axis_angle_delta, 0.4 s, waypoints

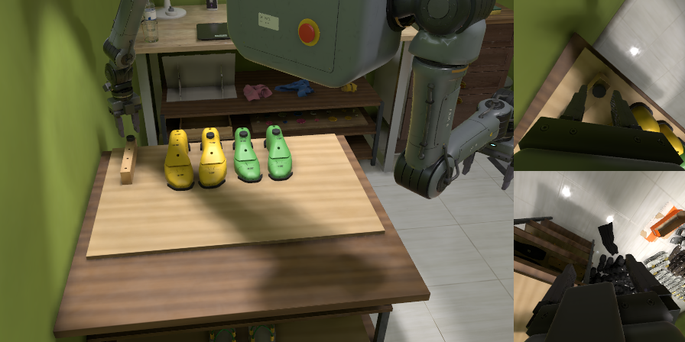R 424 -277 161, 0 0 -100, 0 -100 0, 94. L -11 738 102, 0 0 -100, 98 -19 0, 44. Base. Camera -768 -568 892, 61 57 -55, 68 -73 -1

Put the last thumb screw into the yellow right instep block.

right position: 0.0 0.0 0.0
left position: 0.0 -0.2 -2.4; rotation: 0.74 -0.05 0.67 0.6
base: 0.0 0.0 0.0
